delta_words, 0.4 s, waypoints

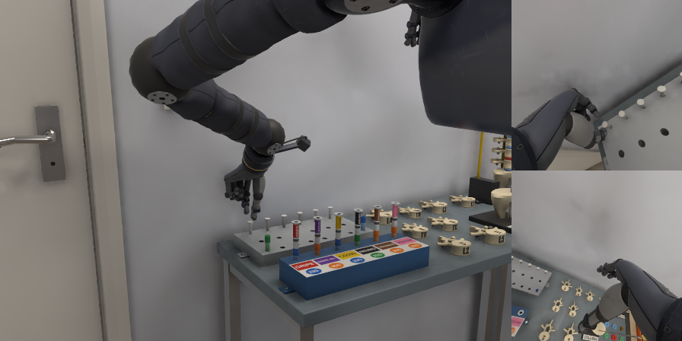R 375 -71 1023, 0 100 0, -31 0 95, 96, tips 15 -12 123, 21 106 124, 4 106 125, -13 107 122, -28 104 102. L -19 311 1002, -2 100 5, 46 5 -89, 13, tips 15 -26 124, 16 -64 125, 6 -44 74, -10 -40 66, -21 -39 59. Camera 367, 0 21 98, 100 2 0

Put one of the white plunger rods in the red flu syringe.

R right 0 L left 1 down 4 near 1 tipaway 0 close 2t500498500i500499500m500500501r500500501l500500500
